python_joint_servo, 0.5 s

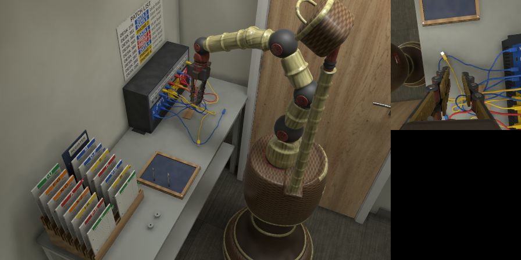R joints 25 -12 40 91 14 63 -105, 486 -149 1053, 8 20 -98, 96 -29 1, 24. Torso joints 159. Camera 165 1292 2308, 15 -69 -71, -98 -22 0
arm.servo_j([0.444, -0.207, 0.698, 1.580, 0.245, 1.100, -1.840])
arm.gripper.move(0.024)
torso.move(0.159)

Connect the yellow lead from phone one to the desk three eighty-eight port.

arm.servo_j([0.379, -0.196, 0.807, 1.665, 0.233, 0.956, -2.141])
